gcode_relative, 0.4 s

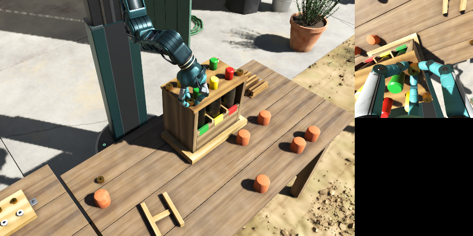R 539 40 294, 0 0 -100, -64 -77 0, 26, tips 0 -21 151, 18 10 151, -18 11 152. Base. Camera 1212 -408 1037, -60 35 -72, 51 86 0

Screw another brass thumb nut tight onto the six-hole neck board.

G91 G1 X0.4 Y0.9 Z0.8 A-0.1 B-0.5 C28.3 S18.2
M100 (thumb) 0.0 4.5 -1.7
M100 (index) -5.1 -1.9 -1.3
M100 (middle) 6.9 -4.4 -2.9
